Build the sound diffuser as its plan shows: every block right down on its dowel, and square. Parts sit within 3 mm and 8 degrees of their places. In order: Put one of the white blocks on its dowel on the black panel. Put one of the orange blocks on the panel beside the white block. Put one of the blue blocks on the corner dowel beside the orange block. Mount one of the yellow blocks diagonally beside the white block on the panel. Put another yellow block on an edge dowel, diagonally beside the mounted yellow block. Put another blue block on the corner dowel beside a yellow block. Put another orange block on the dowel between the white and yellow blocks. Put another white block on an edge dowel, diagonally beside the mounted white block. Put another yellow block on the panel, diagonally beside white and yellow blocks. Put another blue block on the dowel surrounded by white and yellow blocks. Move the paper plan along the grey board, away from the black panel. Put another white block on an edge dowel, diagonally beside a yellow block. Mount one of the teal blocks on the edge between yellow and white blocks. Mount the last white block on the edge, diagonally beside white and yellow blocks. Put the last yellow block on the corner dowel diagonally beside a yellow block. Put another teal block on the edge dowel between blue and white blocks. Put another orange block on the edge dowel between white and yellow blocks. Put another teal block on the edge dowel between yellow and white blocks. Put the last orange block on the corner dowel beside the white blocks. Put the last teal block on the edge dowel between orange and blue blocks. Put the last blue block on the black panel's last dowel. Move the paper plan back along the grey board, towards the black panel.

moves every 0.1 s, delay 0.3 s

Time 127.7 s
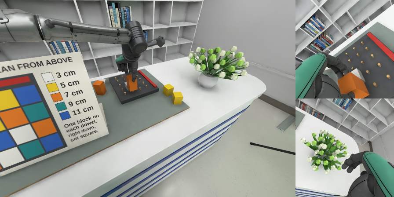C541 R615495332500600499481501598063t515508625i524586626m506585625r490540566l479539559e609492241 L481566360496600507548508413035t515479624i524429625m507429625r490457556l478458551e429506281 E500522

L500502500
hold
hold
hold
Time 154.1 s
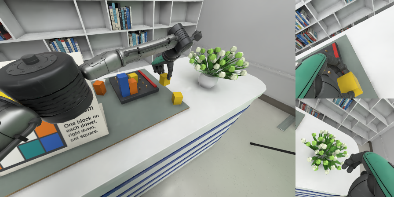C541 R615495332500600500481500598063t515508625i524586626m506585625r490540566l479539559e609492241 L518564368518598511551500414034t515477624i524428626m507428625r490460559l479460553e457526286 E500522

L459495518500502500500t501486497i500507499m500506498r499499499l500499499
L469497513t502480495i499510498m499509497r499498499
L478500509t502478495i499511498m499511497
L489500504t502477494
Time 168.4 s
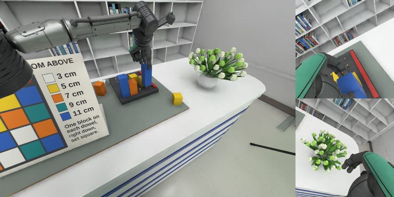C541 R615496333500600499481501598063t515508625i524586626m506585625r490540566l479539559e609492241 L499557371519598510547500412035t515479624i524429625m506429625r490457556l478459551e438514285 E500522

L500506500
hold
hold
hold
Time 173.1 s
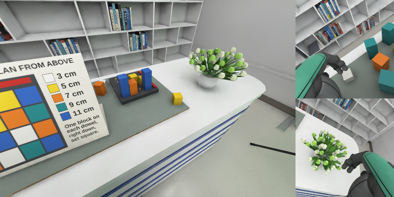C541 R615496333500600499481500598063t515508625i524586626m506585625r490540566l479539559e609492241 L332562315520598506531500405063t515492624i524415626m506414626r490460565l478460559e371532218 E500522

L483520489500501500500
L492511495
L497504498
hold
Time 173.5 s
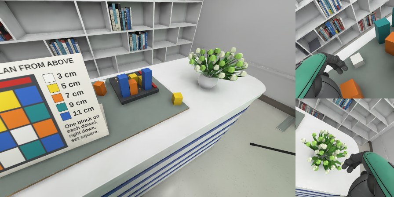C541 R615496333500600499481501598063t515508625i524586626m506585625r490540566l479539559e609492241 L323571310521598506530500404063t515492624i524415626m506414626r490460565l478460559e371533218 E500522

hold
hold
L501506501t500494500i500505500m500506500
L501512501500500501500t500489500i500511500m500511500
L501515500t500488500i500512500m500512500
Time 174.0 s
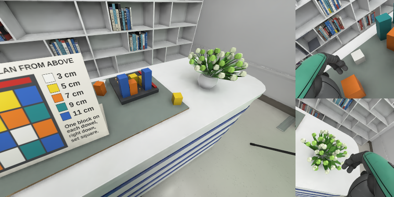C541 R615496333500600499481501598063t515508625i524586626m506585625r490540566l479539559e609492241 L322572309520598506530500404063t515492624i524415626m506414626r490460565l478460559e371533218 E500522

L500512500t500489500i500511500
L500507500t500497500i500506500m500506500
Lt500502500i500501500
Lt501486497i499508498m500508497r500500499l501500499
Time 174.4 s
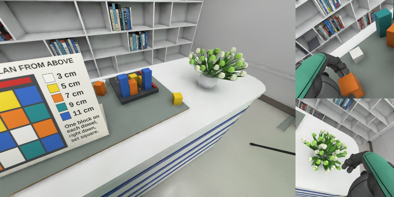C541 R615496333500600499481501598063t515508625i524586626m506585625r490540566l479539559e609492241 L323577310520598506530500404039t515480625i524427626m506426626r490460565l478460559e371534217 E500522

L500499499t503470491i498514496m499513495r500500497l501500498
L501488500t504463487i498517495m499516493l501500497
L503475501t503467489i498515496m499514495r500500497
L511461505t503470491i499516496m500515495r500500497l500500498
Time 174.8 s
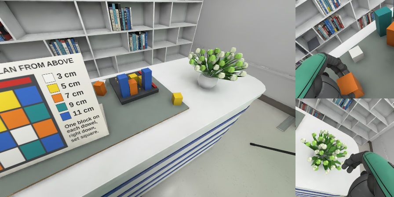C541 R615496333500600499481501598063t515508625i524586626m506585625r490540566l479539559e609492241 L323578310520598506530500404035t515479624i523429625m506429625r490460564l479460558e371534217 E500522

L521454508500499500500t502473492i499515496m500513495l500500498
L533455513t502477494i499513497m500511496r500500497l500499498
L541463517500498500500t501482496i499510498m500509498l501499498
L548472520t501486497i499508498m500507498r500499497l500499498
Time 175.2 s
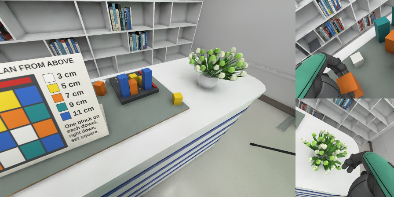C541 R615496333500600499481501598063t515508625i524586626m506585625r490540566l479539559e609492241 L327564311520598506530500405034t515478624i524429625m506429625r490460561l479460555e371533217 E500522

L552479522500498499500t501488498i499507499m500506499l500499498
L555485522t501490498i499506499m499505498r500499498l500499498
L556489523500498500500t501488498m499506498
L555491522500498500500t501486497r500499499
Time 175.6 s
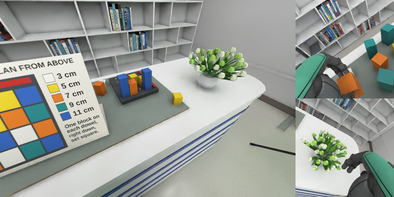C541 R615496333500600499481501598063t515508625i524586626m506585625r490540566l479539559e609492241 L345552319519598507533500405035t514479624i524429625m507429625r490459558l478459552e371532217 E500522

L555493523t502484497i499508498m500507498
L556493523500499499500t502482496i499509498m500508498r500499499
L556493523500498499500t502481496r500499499
L556492522e504492525
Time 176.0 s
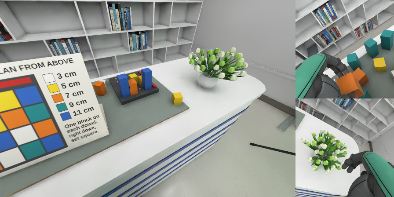C541 R615496333500600499481501598063t515508625i524586626m506585625r490540566l479539559e609492241 L367548328519598507535500406035t515479624i523429625m506429625r490458557l478458551e371531221 E500522

L555492522500498500500m500509497e505490528
L556492523500498500500t501483496e508488532
L556494523500498500500e511489534
L556492523500498500500
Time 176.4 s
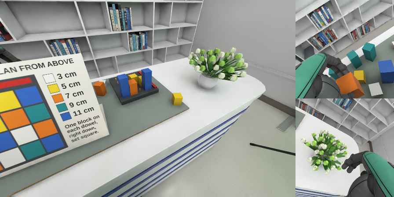C541 R615496333500600500481500598063t515508625i524586626m506585625r490540566l479539559e609492241 L393546338519598508538500407035t515479624i523429625m506429625r490457556l478458551e373529232 E500522

L555492522500498500500m499508497
L555492522500498500500
L555492523500498500500e524486538
L556492523501498500500e528485538
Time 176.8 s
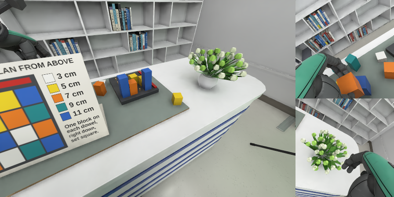C541 R615496333500600499481501598063t515508625i524586626m506585625r490540566l479539559e609492241 L413543346519598508540500408035t514479624i523429625m506429625r490457556l478458551e378524245 E500522

L556493522501498500500t502481496e531487537
L555493522501498500500e534487535
L555492522500498500500
L556492522500498500500
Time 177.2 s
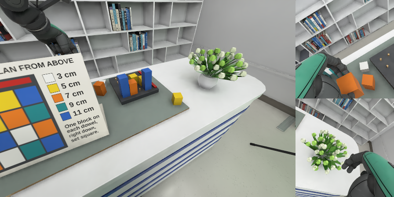C541 R615496333500600499481501598063t515508625i524586626m506585625r490540566l479539559e609492241 L438540356519598509543500410035t515479624i523429625m506429625r490457556l478458551e389518260 E500522

L556494522500498500500
L556494523501498500500
L555495523501498500500e553489523
L552499521501498500500
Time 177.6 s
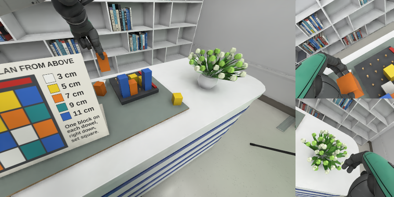C541 R615496333500600499481501598063t515508625i524586626m506585625r490540566l479539559e609492241 L458538364518598508545499411035t515479624i523429625m506429625r490457556l478458551e406514274 E500522

L546502519
L534509514501499500500
L521512509
L509509504501499500500
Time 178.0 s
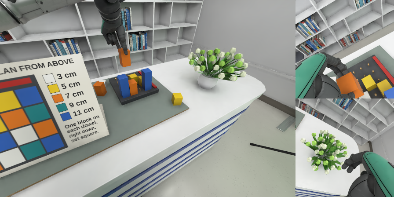C541 R615496333500600500481500598063t515508625i524586626m506585625r490540566l479539559e609492241 L479538373518598509548499412035t515479624i523429625m506429625r490457556l478458551e427512282 E500522

hold
L500499500
Lt501482496m500508498
hold
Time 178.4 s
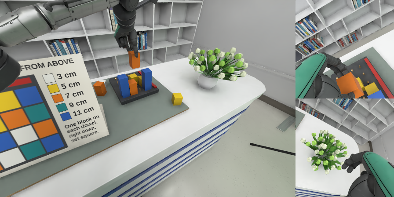C541 R615496333500600499481501598063t515508625i524586626m506585625r490540566l479539559e609492241 L485541375518598510548500412035t515479624i523429625m506429625r490457556l478458551e433513284 E500522

L499501500
L498503499499501498500
L498510499498501497500
L499519499
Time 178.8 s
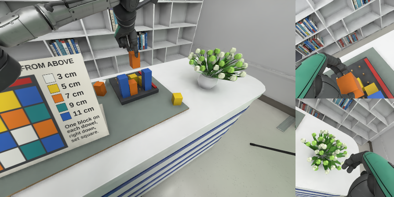C541 R615496333500600499481501598063t515508625i524586626m506585625r490540566l479539559e609492241 L485541375518598510548500412035t514479624i523429625m506429625r490457556l478458551e433513284 E500522

L500526500
L500528500
L500527500t501483496i500509498e494510501
L500526499e495508501
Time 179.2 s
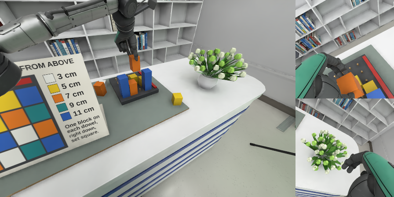C541 R615496333500600499481501598063t515508625i524586626m506585625r490540566l479539559e609492241 L484548375521597508548497412035t514479624i523429625m506429625r490457556l478458551e431517285 E500522

L500525500e496510501
L501525501e499510502
L501523501
L500517501t502484497i499508498m500508498
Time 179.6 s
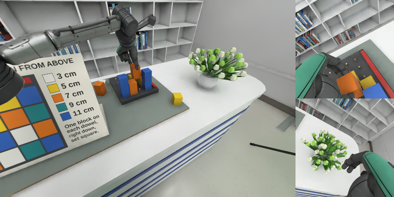C541 R615496333500600499481501598063t515508625i524586626m506585625r490540566l479539559e609492241 L484559375521597508548497412035t514479624i524429625m506429625r490457556l478458551e429521285 E500522

L499513500
L499511499
L500511499
L500511500t502485497m499507498
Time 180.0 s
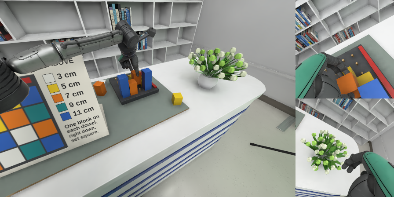C541 R615496333500600499481501598063t515508625i524586626m506585625r490540566l479539559e609492241 L485567375521598508548497412035t514479624i524429625m507429626r490457556l478458551e428524285 E500522

L500508500
hold
hold
hold
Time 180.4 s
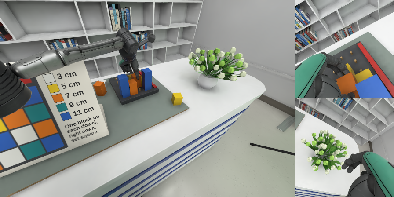C541 R615496333500600499481501598063t515508625i524586626m506585625r490540566l479539559e609492241 L485571375521597508548497412035t514479624i524430625m506429626r490457556l478458551e428526286 E500522

Lt501492499i499504499m500504499
L500499500t499500500i500501500m500501500
Lt500501500i500499500m500499500
L500498500t500501500i500498500m500498500
Lt500501500i500497500m500497500
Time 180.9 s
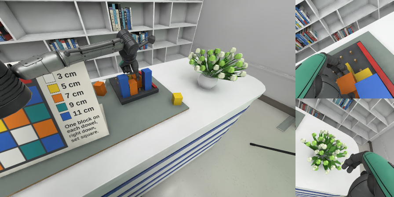C541 R615496333500600499481501598063t515508625i524586626m506585625r490540566l479539559e609492241 L485571375521597508548497412036t514481625i524429625m506429626r490457556l478458551e428526285 E500522

L500497500t500502500i500497500m500497500
L500490499t500508500i500492500m500491500r500500503l500501501
L498481499t501511500i500488500m500488500r500501504l500502505
L489469498500500501500t501508500r500502507l500501504
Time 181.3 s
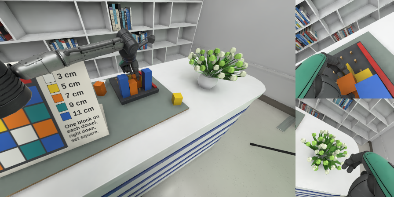C541 R615496333500600499481501598063t515508625i524586626m506585625r490540566l479539559e609492241 L485571376521597508548497412043t514483625i524426625m506425626r490457556l478458551e428526286 E500522

L477462496500501501500i500495500l500501503e486483495
L462464494499502502500r500500504l500500502e475482490
L452472492499503502500r500500502
L445482491499503503500r500500502l501500502
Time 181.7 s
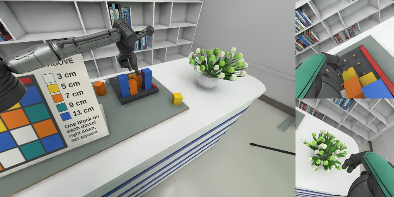C541 R615496333500600499481501598063t515508625i524586626m506585625r490540566l479539559e609492241 L480560375520598508547498412062t515492625i524415625m506414626r490459562l478460555e425522284 E500522

L443488491499503503500
L442492492499503503500r500500502l500500502e465500482
L442494492499503503500e467499480
L442495491499503503500l500500501e469500479
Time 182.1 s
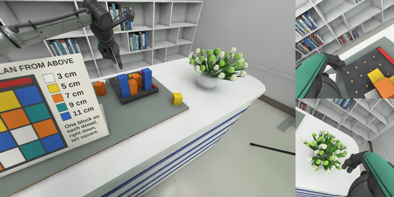C541 R615496333500600499481501598063t515508625i524586626m506585625r490540566l479539559e609492241 L459552372516598507544499410063t515492625i524415625m506414626r490459565l479460558e411519278 E500522

L442495490499503503500l501501501
L442497490498503503500
L442498491498503503500
L446501492499502503500
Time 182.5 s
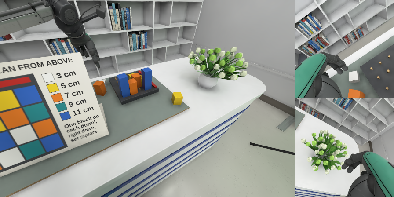C541 R615495333500600499481501598063t515508625i524586626m506585625r490540566l479539559e609492241 L436549368512599505540499408063t515492625i524415625m506414626r490459566l479461559e398519269 E500522

L453503493500502503500e483503482
L466506495
L477507496499501501500
L489506498
